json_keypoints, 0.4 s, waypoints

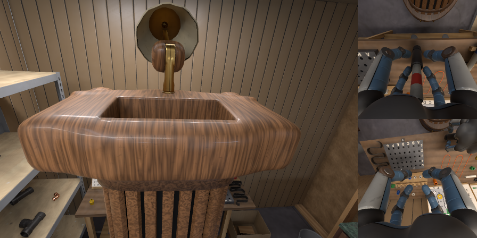R 500 -341 359, 0 0 -100, 77 64 0, 46, tips 0 -33 179, 32 0 179, 0 32 179, -32 0 179. L 400 -129 106, 0 0 -100, -71 71 0, 53, tips 0 36 178, 36 0 179, 0 -36 179, -37 0 179. Base. Camera -524 14 1127, 92 -10 -39, -8 -100 5
{"right": {"points": [500.4, -341.1, 479.3, 475.4, -362.0, 359.2, 525.6, -319.7, 359.4], "thumb": [0.0, -33.0, 178.6], "index": [32.2, 0.0, 178.7], "middle": [-0.1, 32.2, 178.7], "ring": [-32.2, 0.0, 178.7]}, "left": {"points": [400.5, -129.1, 225.8, 374.7, -103.2, 105.9, 426.2, -154.8, 105.8], "thumb": [0.0, 36.2, 178.4], "index": [36.2, 0.2, 179.0], "middle": [0.1, -36.3, 178.7], "ring": [-36.5, 0.0, 178.6]}, "base": [0.0, 0.0, 0.000]}

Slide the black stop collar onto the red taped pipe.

{"right": {"points": [500.3, -341.1, 479.3, 475.1, -362.0, 359.2, 525.5, -319.5, 359.3], "thumb": [0.0, -33.8, 179.0], "index": [32.6, 0.0, 178.9], "middle": [-0.1, 32.6, 178.9], "ring": [-32.6, 0.0, 178.9]}, "left": {"points": [400.0, -129.7, 246.7, 374.2, -103.8, 126.7, 425.8, -155.4, 126.7], "thumb": [0.0, 35.6, 178.4], "index": [36.0, 0.3, 179.0], "middle": [0.2, -36.1, 178.7], "ring": [-36.7, -0.2, 178.6]}, "base": [0.1, 0.0, 0.000]}
